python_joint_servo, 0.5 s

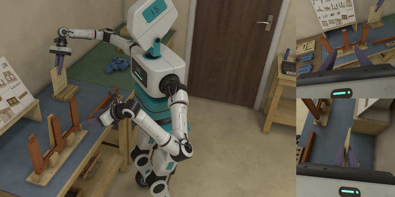R joints 84 78 -71 79 -70 83 -46, 508 -456 245, 32 40 -86, 74 -67 -3, 12. L joints 36 57 -1 117 -82 80 -15, 481 222 352, 49 -69 -53, -82 -58 0, 66. Torso joints 379. Base. Camera 716 1294 1194, -36 -74 -56, -91 42 2
right.servo_j([1.466, 1.366, -1.235, 1.382, -1.221, 1.444, -0.803])
right.gripper.move(0.012)
left.servo_j([0.634, 1.003, -0.023, 2.036, -1.439, 1.394, -0.265])
left.gripper.move(0.066)
torso.move(0.379)
base.move(0.000, 0.000, 0.000)

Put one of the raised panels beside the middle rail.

right.servo_j([1.620, 1.148, -1.259, 1.418, -1.258, 1.481, -0.519])
right.gripper.move(0.000)
left.servo_j([0.634, 1.003, -0.023, 2.035, -1.437, 1.394, -0.266])
